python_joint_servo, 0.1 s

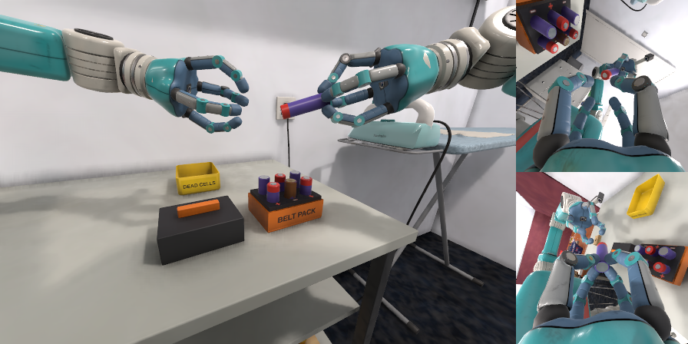R joints 49 43 -25 105 -67 59 -27, 463 -65 203, -1 96 -26, -26 -26 -93, 14, tips 0 -13 120, 14 0 120, 0 14 120, -13 0 120. L joints 78 66 -73 108 -18 32 -4, 461 65 196, 1 -96 -28, 96 -7 26, 36, tips 0 25 123, 24 0 123, 0 -24 123, -24 0 123. Torso joints 332. Base. Head 5 18. Camera 171 9 185, 95 8 -31, 9 -100 0
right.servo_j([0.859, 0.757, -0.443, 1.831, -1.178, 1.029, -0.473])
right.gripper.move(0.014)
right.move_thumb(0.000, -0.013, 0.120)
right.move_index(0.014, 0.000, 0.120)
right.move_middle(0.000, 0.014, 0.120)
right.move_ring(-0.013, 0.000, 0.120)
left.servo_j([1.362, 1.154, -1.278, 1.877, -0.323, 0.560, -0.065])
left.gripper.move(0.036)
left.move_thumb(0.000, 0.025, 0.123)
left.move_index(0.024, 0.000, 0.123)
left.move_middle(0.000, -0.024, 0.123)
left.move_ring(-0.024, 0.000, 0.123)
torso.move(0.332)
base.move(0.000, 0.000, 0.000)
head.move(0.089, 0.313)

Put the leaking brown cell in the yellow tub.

right.servo_j([0.968, 0.844, -0.508, 1.836, -1.224, 1.127, -0.368])
right.gripper.move(0.000)
right.move_thumb(0.000, 0.011, 0.101)
right.move_index(-0.021, 0.000, 0.089)
right.move_middle(0.000, -0.020, 0.089)
right.move_ring(0.021, 0.000, 0.090)
left.servo_j([1.654, 1.124, -1.530, 1.867, -0.491, 0.561, 0.192])
left.gripper.move(0.037)
left.move_thumb(0.000, 0.026, 0.123)
left.move_index(0.025, 0.000, 0.123)
left.move_middle(0.000, -0.025, 0.123)
left.move_ring(-0.025, 0.000, 0.123)
